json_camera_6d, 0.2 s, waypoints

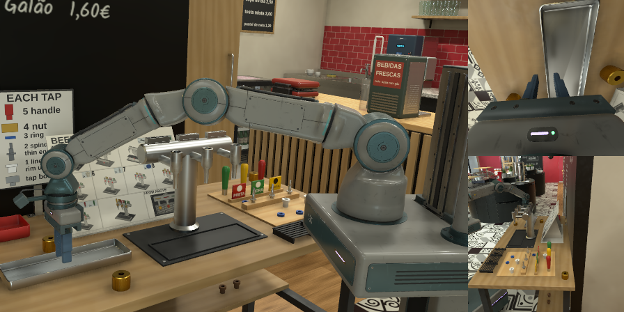R -398 229 1135, -5 97 23, -62 -22 76, 31. Base. Camera 581, 6 -97 -24
{"arm": {"position": [-0.398, 0.229, 1.135], "rotation": [-0.784, 0.106, -0.612, -0.619, -0.216, 0.755], "gripper": 0.031}, "base": [0.000, 0.000, 0.000]}

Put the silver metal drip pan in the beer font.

{"arm": {"position": [-0.403, 0.255, 1.139], "rotation": [-0.783, 0.101, -0.613, -0.619, -0.215, 0.755], "gripper": 0.031}, "base": [0.000, 0.000, 0.000]}
